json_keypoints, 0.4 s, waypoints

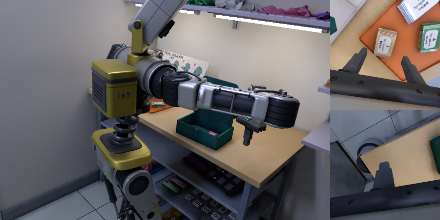R 390 -261 132, 0 0 -100, 0 100 0, 0. L 453 567 92, 0 0 -100, -67 -74 0, 76. Base. Camera -428 -861 660, 52 76 -40, 84 -54 8
{"right": {"points": [389.2, -261.2, 252.0, 389.7, -271.4, 132.0, 389.6, -251.4, 132.0]}, "left": {"points": [453.1, 566.6, 211.8, 420.9, 531.1, 91.7, 485.9, 602.3, 91.9]}, "base": [0.0, 0.0, 0.000]}

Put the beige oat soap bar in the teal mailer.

{"right": {"points": [389.3, -261.1, 252.0, 389.8, -271.4, 132.0, 389.7, -251.4, 131.9]}, "left": {"points": [457.0, 565.3, 147.4, 424.8, 530.2, 27.2, 489.9, 601.3, 27.6]}, "base": [0.0, 0.1, 0.000]}
